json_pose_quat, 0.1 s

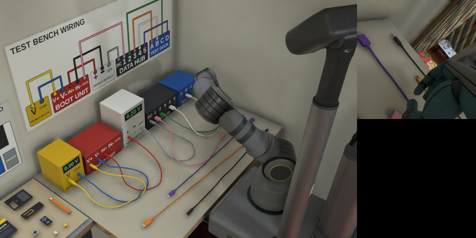R 341 -194 49, 6 -4 -100, -98 -17 -5, 3, tips 15 28 90, 15 51 92, 5 37 62. Base. Camera -226 888 995, 47 -64 -61, -80 -61 2
{"arm": {"position": [0.341, -0.194, 0.049], "rotation": [0.002, -0.763, 0.645, -0.037], "gripper": 0.003, "thumb": [0.015, 0.028, 0.090], "index": [0.015, 0.051, 0.092], "middle": [0.005, 0.037, 0.062]}, "base": [0.000, 0.000, 0.000]}

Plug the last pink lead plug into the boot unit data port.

{"arm": {"position": [0.341, -0.192, 0.050], "rotation": [0.002, -0.763, 0.645, -0.038], "gripper": 0.004, "thumb": [0.014, 0.028, 0.090], "index": [0.015, 0.052, 0.092]}, "base": [0.001, 0.035, 0.002]}
